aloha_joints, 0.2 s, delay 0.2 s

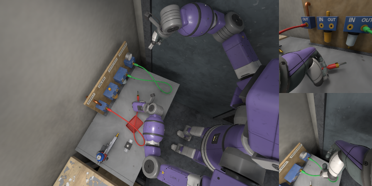R joints 111 48 -76 92 77 -109 133, 508 -249 394, 32 41 -86, 10 -91 -40, 12, tips 18 28 106, 17 66 108, 7 44 74, -10 40 66. L joints 59 16 -82 88 8 -73 126, 516 -43 26, 30 -44 -85, -81 -58 1, 0, tips 18 -38 106, 19 -54 109, 7 -44 69, -10 -41 61. Torso joints 541. Base. Camera 301 160 971, 23 -26 -94, -88 -46 -9
[1.022, 0.285, -1.425, 1.533, 0.131, -1.268, 2.203, 0.00, 0.018, -0.038, 0.106, 0.019, -0.054, 0.109, 0.007, -0.044, 0.069, -0.010, -0.041, 0.061, 1.938, 0.840, -1.326, 1.604, 1.351, -1.907, 2.323, 0.12, 0.018, 0.028, 0.106, 0.017, 0.066, 0.108, 0.007, 0.044, 0.074, -0.010, 0.040, 0.066, 0.541, 0.000, 0.000, 0.000]

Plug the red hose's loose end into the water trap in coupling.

[1.079, 0.316, -1.353, 1.649, 0.244, -1.375, 2.183, 0.00, 0.020, -0.055, 0.096, 0.023, -0.035, 0.096, 0.007, -0.044, 0.064, -0.010, -0.042, 0.057, 1.938, 0.839, -1.326, 1.604, 1.351, -1.907, 2.323, 0.12, 0.018, 0.028, 0.106, 0.017, 0.066, 0.108, 0.007, 0.044, 0.074, -0.010, 0.040, 0.065, 0.541, 0.000, 0.000, 0.000]
